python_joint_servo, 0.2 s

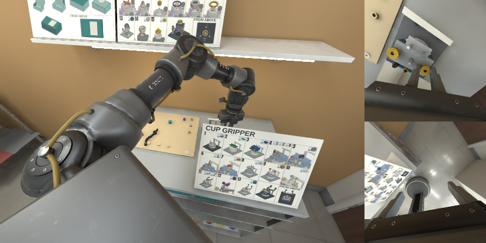R joints 134 30 -120 93 -84 37 145, 529 -288 375, 0 0 -100, 0 -100 0, 110. L joints 103 17 -126 74 -62 20 21, 623 221 113, 0 0 -100, 80 -60 0, 25. Torso joints 818. Base. Head 44 44. Camera 110 57 637, 52 49 -70, 69 -73 0
right.servo_j([2.338, 0.530, -2.088, 1.629, -1.465, 0.638, 2.530])
right.gripper.move(0.110)
left.servo_j([1.795, 0.291, -2.205, 1.290, -1.075, 0.356, 0.373])
left.gripper.move(0.025)
torso.move(0.818)
base.move(0.000, 0.000, 0.000)
head.move(0.759, 0.769)

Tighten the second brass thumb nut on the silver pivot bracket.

right.servo_j([2.338, 0.532, -2.088, 1.631, -1.464, 0.637, 2.532])
left.servo_j([1.800, 0.288, -2.217, 1.296, -1.061, 0.360, -0.122])
left.gripper.move(0.000)
